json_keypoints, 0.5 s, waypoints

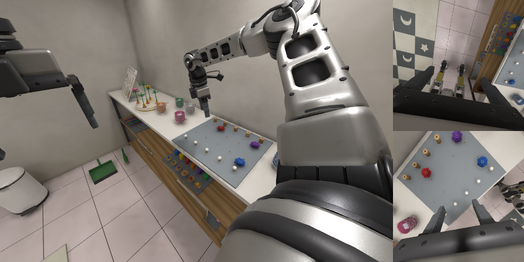R 457 -470 237, -12 -19 -97, -84 54 0, 63. L 404 -13 370, 0 0 -100, 0 -100 0, 110. Base. Head -45 35. Camera 103 -62 502, 58 -58 -57, -71 -71 0
{"right": {"points": [471.2, -447.7, 354.1, 492.1, -492.9, 237.3, 421.9, -447.9, 237.1]}, "left": {"points": [403.9, -13.4, 490.3, 403.9, -78.5, 370.3, 403.7, 51.5, 370.2]}, "base": [0.0, 0.0, 0.000], "head": [-0.785, 0.609]}

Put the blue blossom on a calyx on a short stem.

{"right": {"points": [308.5, -495.2, 245.3, 327.7, -536.0, 126.5, 264.6, -481.5, 126.8]}, "left": {"points": [403.5, -13.9, 490.4, 403.6, -78.9, 370.4, 403.4, 51.1, 370.3]}, "base": [-0.2, 0.0, 0.000]}
